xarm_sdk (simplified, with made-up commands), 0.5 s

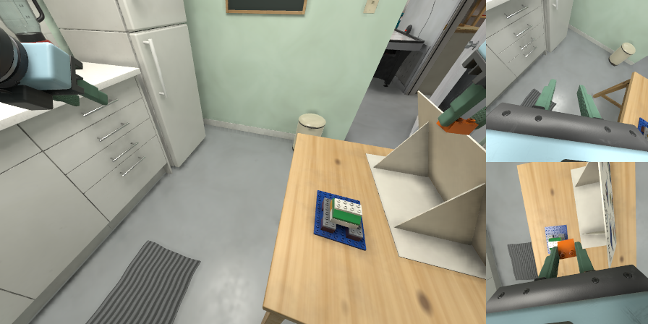R 526 -326 333, 29 -4 -96, -14 -99 0, 31. L 527 325 342, 73 11 -67, 16 -99 1, 42. Base. Camera 228 7 478, 74 7 -67, 9 -100 0
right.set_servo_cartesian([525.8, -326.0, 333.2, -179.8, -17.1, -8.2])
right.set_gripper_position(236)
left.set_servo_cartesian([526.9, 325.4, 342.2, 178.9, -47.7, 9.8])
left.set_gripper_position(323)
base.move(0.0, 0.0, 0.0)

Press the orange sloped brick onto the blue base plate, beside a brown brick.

right.set_servo_cartesian([525.2, -325.0, 333.8, -179.9, -17.1, -8.2])
right.set_gripper_position(159)
left.set_servo_cartesian([526.3, 326.3, 342.2, 178.8, -47.8, 9.9])
base.move(-8.3, 65.1, -2.8)
